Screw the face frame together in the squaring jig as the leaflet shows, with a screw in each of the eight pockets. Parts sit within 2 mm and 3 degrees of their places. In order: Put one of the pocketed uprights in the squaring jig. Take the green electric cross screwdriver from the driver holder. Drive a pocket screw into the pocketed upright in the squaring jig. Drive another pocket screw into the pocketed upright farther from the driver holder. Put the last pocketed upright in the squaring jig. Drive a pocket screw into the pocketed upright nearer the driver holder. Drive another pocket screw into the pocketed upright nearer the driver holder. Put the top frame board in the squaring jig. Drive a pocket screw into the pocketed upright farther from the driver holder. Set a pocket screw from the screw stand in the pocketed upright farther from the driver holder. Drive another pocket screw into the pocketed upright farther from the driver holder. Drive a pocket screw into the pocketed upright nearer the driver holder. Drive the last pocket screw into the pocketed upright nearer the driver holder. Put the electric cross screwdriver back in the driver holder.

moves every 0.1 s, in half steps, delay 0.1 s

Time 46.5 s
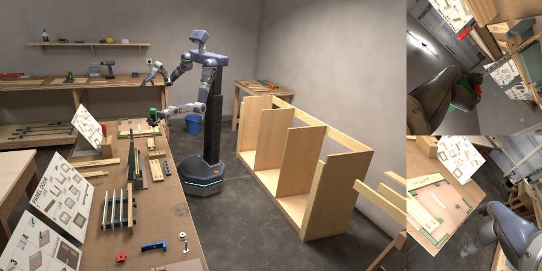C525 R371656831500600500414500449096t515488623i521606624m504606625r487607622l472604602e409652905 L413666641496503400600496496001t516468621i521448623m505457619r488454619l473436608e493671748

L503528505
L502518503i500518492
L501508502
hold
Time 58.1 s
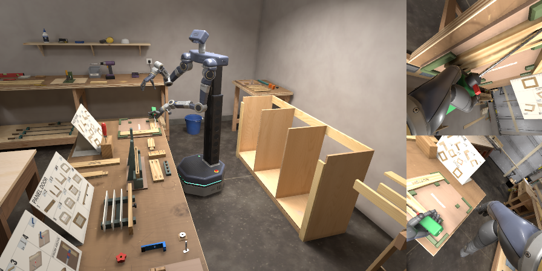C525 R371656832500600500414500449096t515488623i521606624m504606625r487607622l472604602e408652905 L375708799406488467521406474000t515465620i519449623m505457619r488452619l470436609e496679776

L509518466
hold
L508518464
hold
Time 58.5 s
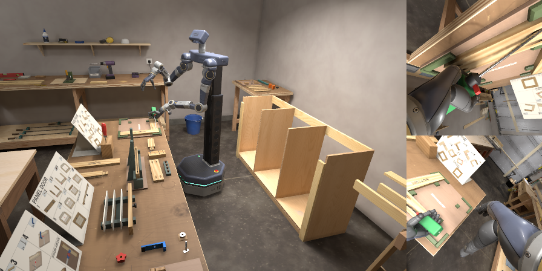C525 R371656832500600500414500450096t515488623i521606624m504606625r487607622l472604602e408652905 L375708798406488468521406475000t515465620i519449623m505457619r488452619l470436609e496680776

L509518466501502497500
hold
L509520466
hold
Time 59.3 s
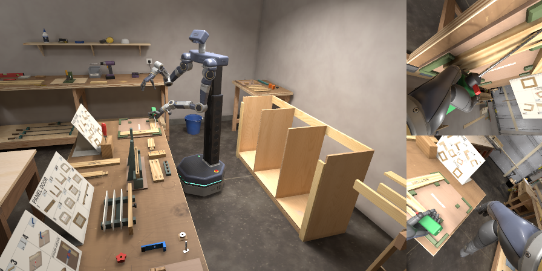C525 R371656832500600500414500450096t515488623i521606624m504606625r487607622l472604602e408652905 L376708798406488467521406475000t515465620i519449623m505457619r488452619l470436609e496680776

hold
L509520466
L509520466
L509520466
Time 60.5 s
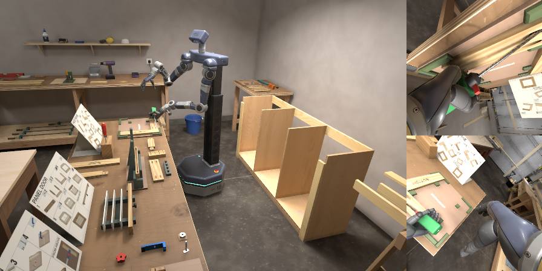C525 R371656832500600500414500450096t515488623i521606624m504606625r487607622l472604602e408652905 L376708797407487467522406475000t515465620i519449623m505457619r488452619l470436609e497680776

hold
hold
L507520474
L505518482
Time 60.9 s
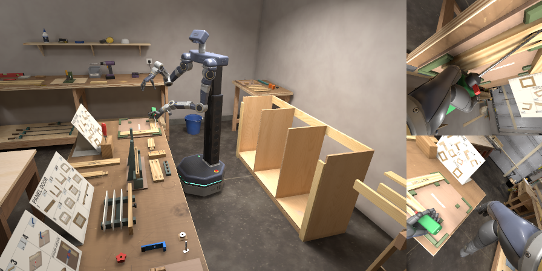C525 R371656832500600500414500450096t515488623i521606624m504606625r487607622l472604602e408652905 L376708797407486467523406475000t515466620i519449623m505457619r488452619l470435609e497680776

L502512496
L499504513
L495492529t504473489
L494480544
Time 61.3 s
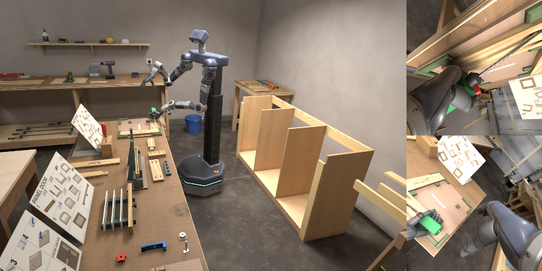C525 R371656831500600500414500449096t515488623i521606624m504606625r487607622l472604602e408652905 L375709797406488467521405476000t516465620i519449623m505457619r488452619l471436609e495679776

L493468549
L492458543503502501500
L492456517504498502500
L493460485508494505500
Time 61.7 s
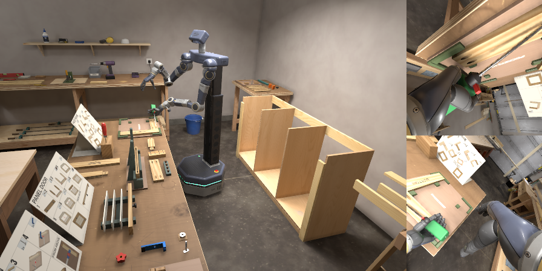C525 R371656832500600500414500450096t515488623i521606624m504606625r487607622l472604602e408652905 L373703807406489468520405474000t517465620i519449623m505457619r488452619l471436609e489678777

L496462448511490510500
L499464423514486515500
L500466410515484516500
L501466407515484516500
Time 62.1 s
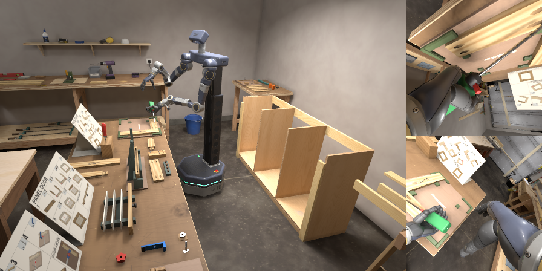C525 R371656831500600500414500449096t515488623i521606624m504606625r487607622l472604602e408652905 L372695797409485461529409469000t517465620i519449623m505457619r488452619l471436609e492679776

L501466405514482515500t501474489i500517492m500501500l501502500
L505468402514482515500
L506468401515482516500
L509468402515484516500
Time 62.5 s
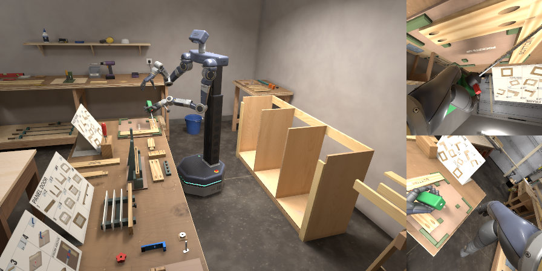C525 R371656832500600500414500449096t515488623i521606624m504606625r487607622l472604602e408652905 L372687776417479447543417465000t517465620i521450622m505457620r488452619l471436609e498680775

L509468402515484516500
L511470401517482515500
L513472400516482514500
L514472399514484515500
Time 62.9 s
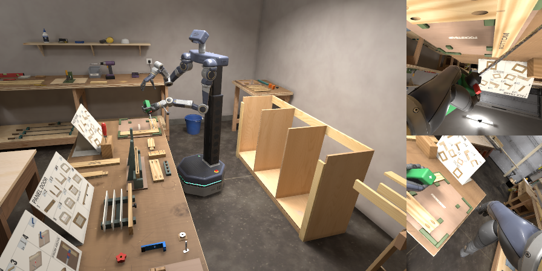C525 R371656831500600500414500449096t515488623i521606624m504606625r487607622l472604602e408652905 L374681754428477435558428462000t517465620i521450622m505457620r488452619l471436609e501680775

L517472399515484516500
L519474398515482516500l501503499
L520474400514482515500
L522476399514484515500
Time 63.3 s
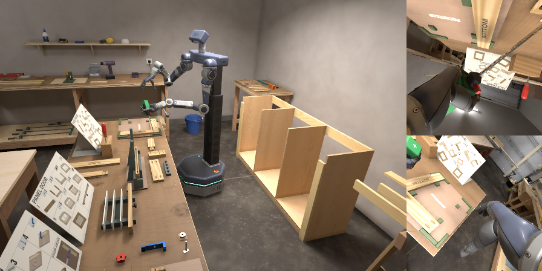C525 R371656831500600500414500449096t515488623i521606624m504606625r487607622l472604602e408652905 L377675731440476424571440463000t517465620i521450622m505457620r488452619l472437609e501680773

L522478399515484516500
L524480400517482515500
L527480400517482515500
L527480400514484515500
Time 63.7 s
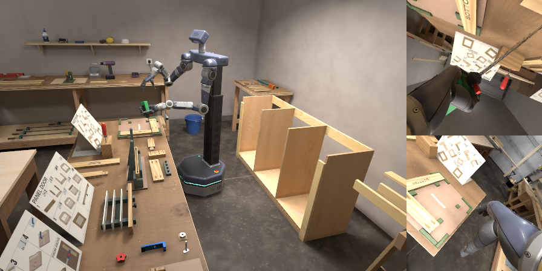C525 R371656831500600500414500449096t515488623i521606624m504606625r487607622l472604602e408652905 L382671708453479414582453467000t517465620i521450622m505457620r488452619l472438608e499679770

L529482399514484515500l502500500
L530484401515484516500
L531486400517484515500
L533486402517482515500
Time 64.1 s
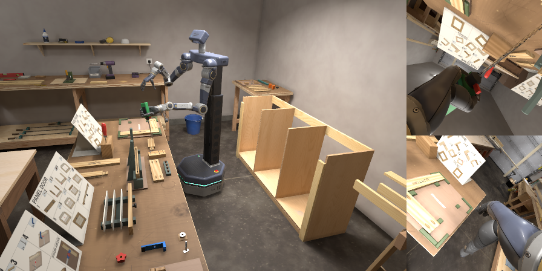C525 R371656831500600500414500449096t515488623i521606624m504606625r487607622l472604602e408652905 L389668686467483407590466473000t517465620i521450622m505457620r488452619l473437609e496677764

L535488402515482516500l500500501
L534492403514484515500
L535492402514484515500
L537492406515484516500l501503499
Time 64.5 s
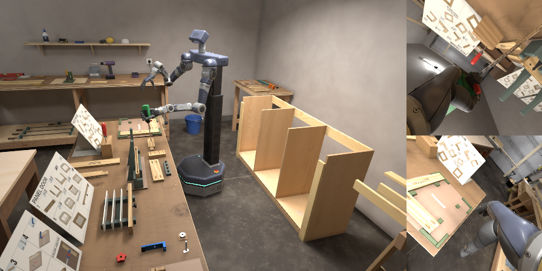C525 R371656831500600500414500449096t515488623i521606624m504606625r487607622l472604602e408652905 L396666663481491402596480483000t517465620i521450622m505457620r488452619l472436610e492674756

L536496411517484515500
L534502419513486513500
L524510445510490508500
L514520470506494506500
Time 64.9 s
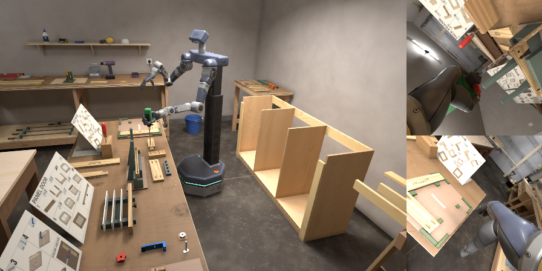C525 R371656831500600500414500449096t515488623i521606624m504606625r487607622l472604602e408652905 L404667643493500400599493493000t517465620i521450622m505457620r488452619l472437609e487669748

L507524489
L503526501
L500518504
L500510504
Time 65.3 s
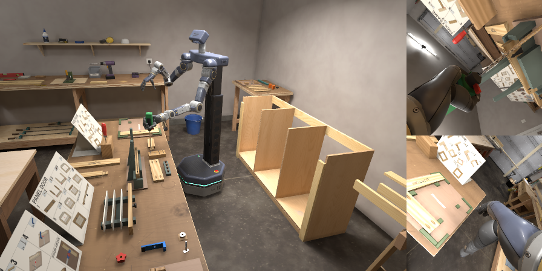C525 R371656831500600500414500449096t515488623i521606624m504606625r487607622l472604602e408652905 L406672638496502400600496496000t517465620i521450622m505457620r488452619l472437609e485668747

L503504501
hold
hold
hold
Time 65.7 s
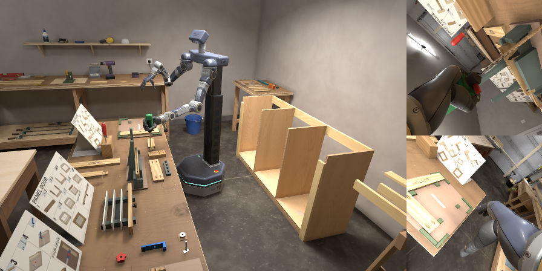C525 R371656831500600500414500449096t515488623i521606624m504606625r487607622l472604602e408652905 L406674638496502400600495495000t517465620i521450622m505457620r488452619l472437609e485668748

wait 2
L500496504
hold
L502496503
hold
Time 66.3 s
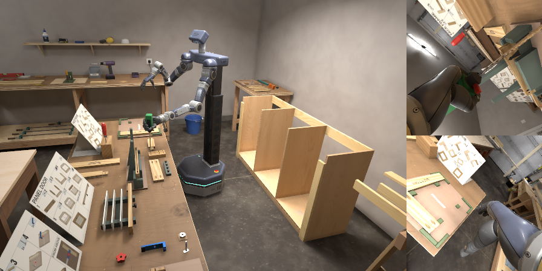C525 R371656831500600500414500449096t515488623i521606624m504606625r487607622l472604602e408652905 L406674639495502400600495495000t517465620i521450622m505457620r488452619l472437609e485668748

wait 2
L501500502498498501500
L498502501494498499500
L497502502
L499500498
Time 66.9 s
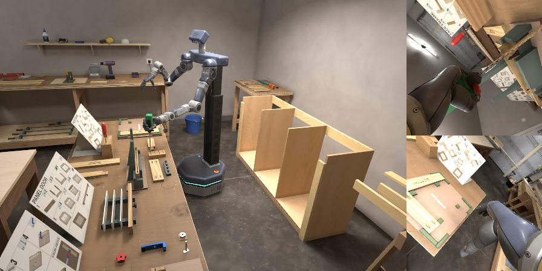C525 R371656831500600500414500449096t515488623i521606624m504606625r487607622l472604602e408652905 L406675639496500400600495496000t517465620i521450622m505457620r488452619l472437609e483668749

L501502497
L500504496
L499504498500500500500
L500504500
